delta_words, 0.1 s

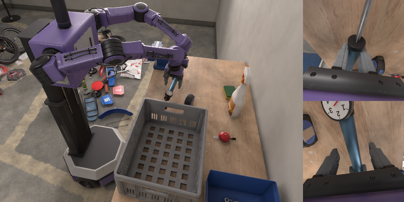R 128 785 921, 3 100 8, -93 -1 36, 70. L 154 798 991, -15 91 -39, 93 0 -36, 26. Camera 1742, 0 71 71, 100 -1 0

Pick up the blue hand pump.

R down 16 away 2 tipaway 0 L left 1 up 1 tipaway 0 close 26
